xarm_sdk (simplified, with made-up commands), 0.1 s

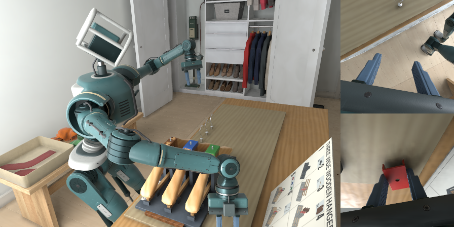R 547 -490 28, 3 -34 -94, 100 7 0, 35. L 402 386 233, 13 -22 -97, -87 -50 0, 58. Base. Camera 493 -1076 678, -15 91 -40, 99 14 -6
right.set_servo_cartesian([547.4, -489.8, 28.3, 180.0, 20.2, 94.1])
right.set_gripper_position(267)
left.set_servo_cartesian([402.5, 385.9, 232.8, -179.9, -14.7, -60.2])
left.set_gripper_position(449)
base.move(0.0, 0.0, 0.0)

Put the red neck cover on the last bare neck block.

right.set_servo_cartesian([544.7, -485.5, 53.3, 180.0, 20.2, 93.6])
right.set_gripper_position(0)
left.set_servo_cartesian([402.3, 386.0, 232.8, -179.9, -14.7, -60.2])
base.move(0.1, 0.2, 0.0)
